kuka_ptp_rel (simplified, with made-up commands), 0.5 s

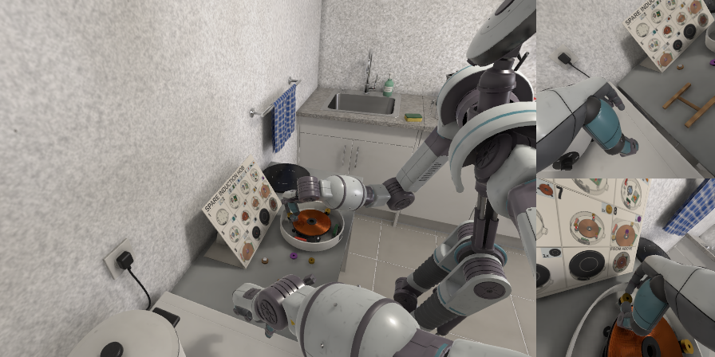R joints 28 8 -36 104 -22 -108 79, 604 -67 828, 3 1 -100, 62 -79 1, 9, tips 24 36 133, 27 76 135, 9 56 78. L joints 28 94 -44 115 71 -27 14, 521 501 955, 1 0 -100, -95 31 -1, 50, tips 21 -10 153, 21 -106 155, 8 -54 93. Torso joints 550. Base. Camera 301 879 1702, 33 -76 -56, -93 -37 -4

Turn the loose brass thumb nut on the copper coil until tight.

R: PTP_REL {A1 0.11, A2 -0.33, A3 0.12, A4 -0.21, A5 -0.16, A6 -0.51, A7 0.32}
R: GRIP(6.1)
R: SET_thumb({thumb_x -1.3, thumb_y -5.1, thumb_z 1.3})
R: SET_index({index_x -0.7, index_y 2.9, index_z 1.0})
L: PTP_REL {A1 -0.03, A2 -0.02, A3 -0.02, A4 -0.11, A5 0.19, A6 0.07, A7 -0.21}
L: GRIP(49.4)
